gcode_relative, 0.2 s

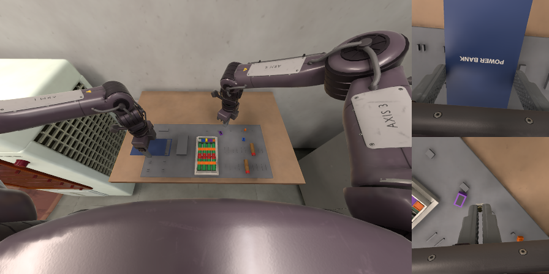R 553 -102 62, 0 0 -100, 78 -63 0, 5. L 422 250 68, 0 0 -100, 100 -2 0, 87. Base. Head 0 58. Camera 126 1 625, 53 0 -85, 0 -100 0

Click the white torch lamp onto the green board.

T1 G91 G1 X-20.7 Y37.1 Z0.2 A-0.1 B0.1 C10.5 S0.0
T2 G91 G1 X0.2 Y0.4 Z-0.2 A0.0 B0.0 C0.0 S83.5
